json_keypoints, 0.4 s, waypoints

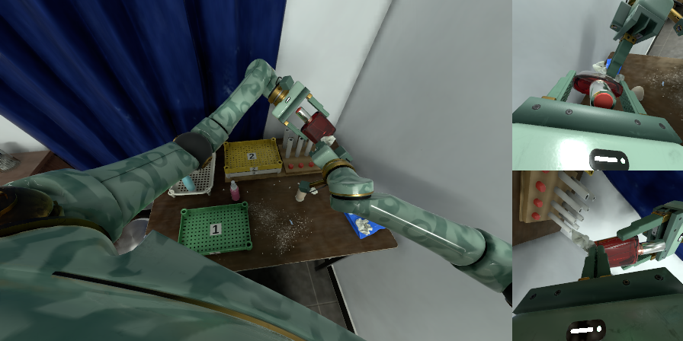R 544 0 272, 88 36 -30, -11 78 62, 2. L 577 39 314, -12 -89 -45, -64 42 -65, 76. Base. Head 24 53. Camera 127 29 637, 56 24 -79, 40 -92 0
{"right": {"points": [438.4, -43.7, 308.1, 545.6, -8.7, 265.5, 543.2, 8.4, 279.2]}, "left": {"points": [591.6, 145.2, 368.3, 546.4, 58.9, 283.4, 607.9, 19.0, 345.5]}, "base": [0.0, 0.0, 0.000], "head": [0.414, 0.918]}

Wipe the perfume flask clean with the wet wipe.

{"right": {"points": [435.7, -25.7, 319.7, 542.8, 9.1, 276.9, 540.4, 26.4, 290.6]}, "left": {"points": [593.4, 146.1, 366.9, 549.5, 57.0, 287.0, 604.5, 21.4, 342.8]}}
